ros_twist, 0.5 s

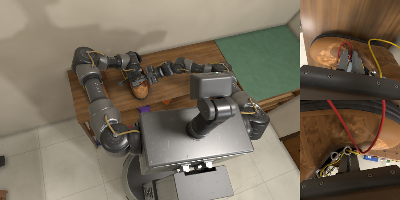R 541 101 101, 1 85 -52, -90 -22 -37, 4. L 534 132 99, 28 -7 -96, 94 21 26, 13. Base. Camera -100 242 1196, 41 -16 -90, -16 -98 10

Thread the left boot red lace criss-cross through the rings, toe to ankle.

right_twist: {linear: {x: -0.002, y: -0.028, z: 0.014}, angular: {x: -0.37, y: -0.09, z: -0.19}}
right_gripper: {position: 0.000}
left_twist: {linear: {x: -0.001, y: 0.008, z: 0.002}, angular: {x: 0.00, y: 0.00, z: 0.00}}
left_gripper: {position: 0.013}
cmd_vel: {linear: {x: 0.000, y: 0.000}, angular: {z: 0.000}}
